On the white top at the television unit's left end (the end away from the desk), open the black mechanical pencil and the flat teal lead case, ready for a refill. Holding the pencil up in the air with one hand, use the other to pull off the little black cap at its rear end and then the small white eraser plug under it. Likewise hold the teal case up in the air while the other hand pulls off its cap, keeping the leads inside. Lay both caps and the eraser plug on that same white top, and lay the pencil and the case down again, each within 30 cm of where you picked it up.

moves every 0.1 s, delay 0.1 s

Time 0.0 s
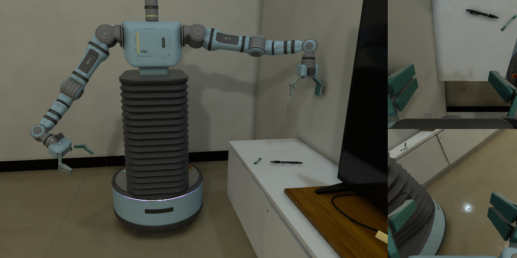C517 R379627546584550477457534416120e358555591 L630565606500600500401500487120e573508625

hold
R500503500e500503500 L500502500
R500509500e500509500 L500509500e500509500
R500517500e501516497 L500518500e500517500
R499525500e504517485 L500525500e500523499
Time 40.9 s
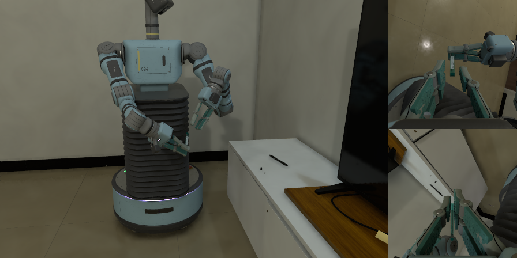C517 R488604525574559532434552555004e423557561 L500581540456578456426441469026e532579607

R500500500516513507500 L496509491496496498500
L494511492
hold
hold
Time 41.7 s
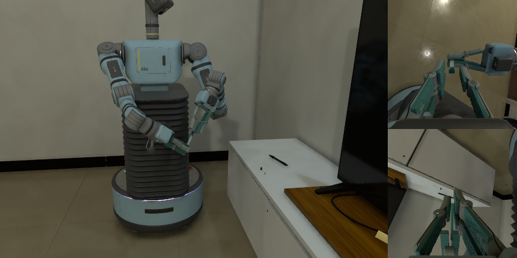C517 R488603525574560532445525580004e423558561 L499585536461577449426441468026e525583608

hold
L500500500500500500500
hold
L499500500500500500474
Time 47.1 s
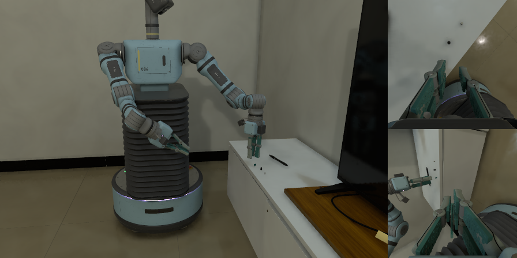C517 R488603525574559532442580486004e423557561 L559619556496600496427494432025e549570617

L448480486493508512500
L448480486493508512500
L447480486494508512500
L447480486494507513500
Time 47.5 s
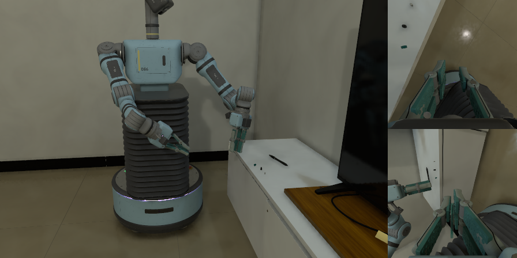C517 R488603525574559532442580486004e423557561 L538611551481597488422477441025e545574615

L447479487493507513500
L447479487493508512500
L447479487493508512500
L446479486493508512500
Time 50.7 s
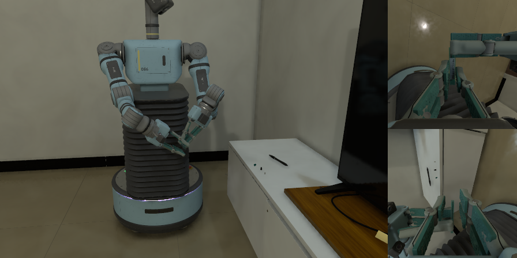C517 R485601524574559531442580486026e422558561 L487600537446581477426441468011e513584601

R486489495 L527512511501498496500
R493495498 L539513515503498492500
L547513518504498490500
R500500500 L552514520504497489500
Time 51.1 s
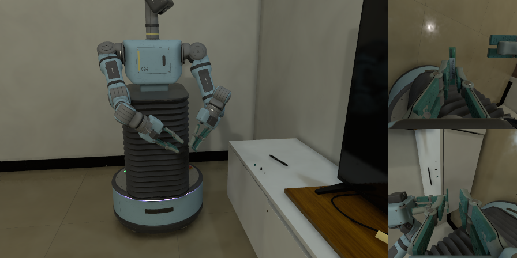C517 R480597522574559531442580486026e419559561 L500604541452585478423447465011e522583606

L554514521504496488500
L554514520504497488500
L554515520504497487500
L553515520504497487500
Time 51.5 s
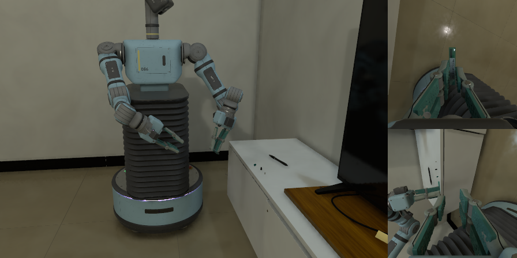C517 R480597522574559532442580486026e419559560 L519609549465592480418460460011e538579616

L555514521504496487500
L554514521504496488500
L554514520504497488500
L554514520504497487500
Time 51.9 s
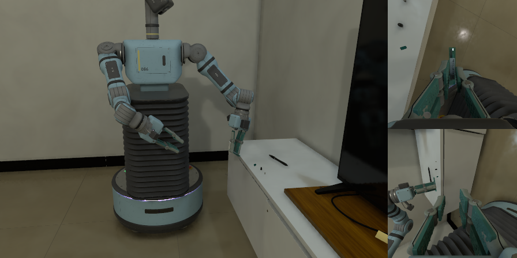C517 R480597522574559532442580486026e419559560 L544616558483597485414478453011e550571625

L553514520504496487500
L553514521504496487500
L545517518503497489500
L529524511502498492500
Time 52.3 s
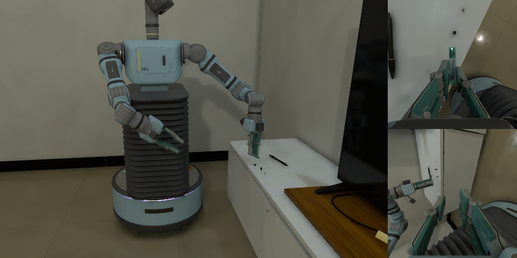C517 R480597522574559532442580486026e419559560 L566622567500599490414495449011e557564631

L514526505
L504521502
L500513501
L499506500500500499500
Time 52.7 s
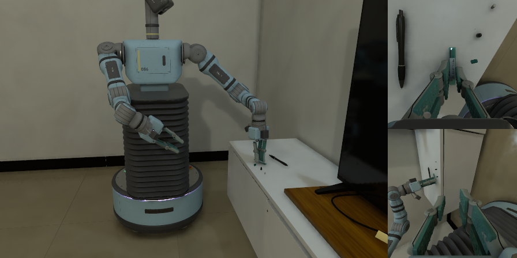C517 R480597522574559532442580486026e419559560 L571631569504600491415499448011e555566632

hold
hold
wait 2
L499501500500500500514
hold
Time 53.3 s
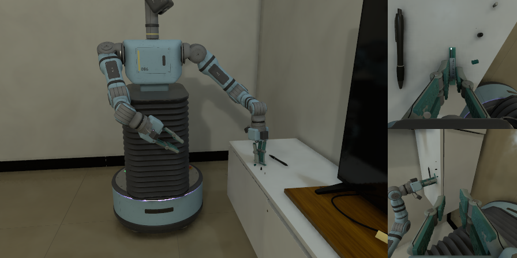C517 R480597522574559532442580486026e419559560 L571632569505600492415500448011e554567632

hold
hold
L499496500
L499484500
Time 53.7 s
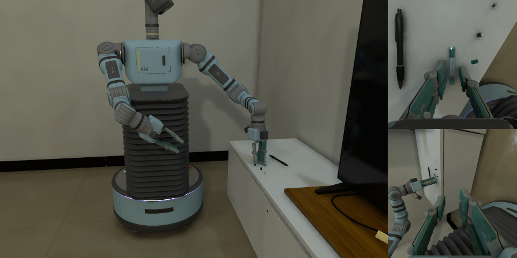C517 R480597522574559532442580486026e419559560 L571632569506600492415500448025e554567632

L499473501498500498500
L498467503495500494500
L495467505492500489535
L493470506489499486500
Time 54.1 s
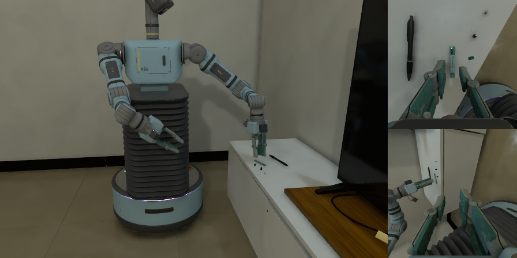C517 R480597522574559532442580486026e419559560 L571624569508599490415502447025e559561636

L492474506489499487500
L492476506489500488500
L493480505491500489500
L494484504493500491500
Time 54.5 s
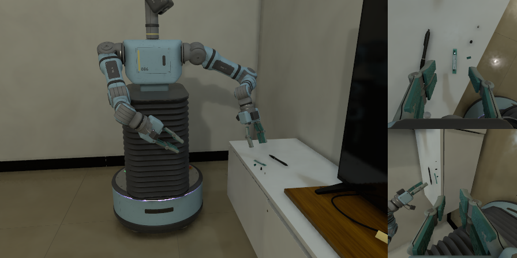C517 R480597522574559532442580486026e419559560 L568611572530592474417511445060e567546644

L496490502496500495500
L498495501
L500499500500500500500
hold
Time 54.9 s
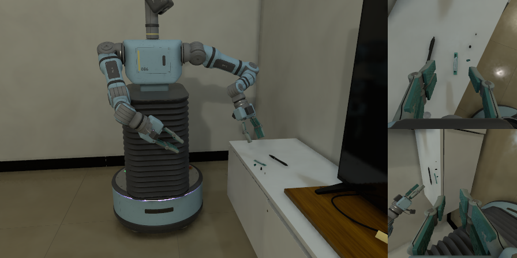C517 R480597522574559532442580486026e419559560 L566606573538587467418515445060e569541645

hold
hold
hold
hold
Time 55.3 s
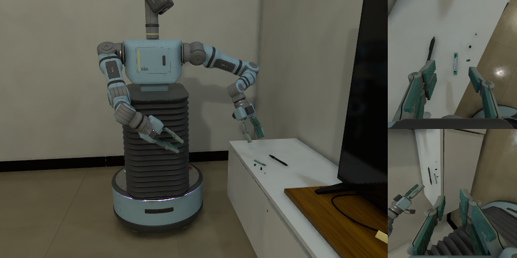C517 R480597522574559532442580486026e419559560 L566606573538587467418515445060e569541644

hold
hold
hold
hold
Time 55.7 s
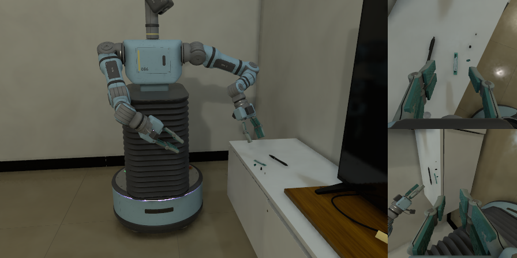C517 R480597522574559532442580486026e419559560 L566606573538587467418515445060e569540644

done
